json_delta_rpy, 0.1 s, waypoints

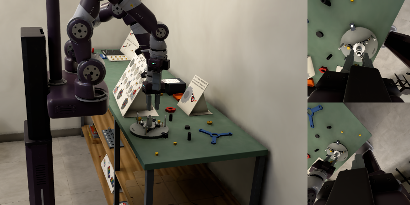R 313 -230 295, 0 2 -100, -60 -80 -1, 0. L 370 -27 130, 0 1 -100, -100 -6 0, 30. Base. Camera -170 -1611 756, 31 89 -34, 95 -31 4

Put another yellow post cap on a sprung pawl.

{"right": {"position": {"x": -3.2, "y": -5.8, "z": 4.2}, "rotation": {"roll": -0.5, "pitch": 0.3, "yaw": -0.5}}, "left": {"position": {"x": 41.9, "y": -96.6, "z": -44.7}, "rotation": {"roll": -0.6, "pitch": -0.5, "yaw": -5.4}}}
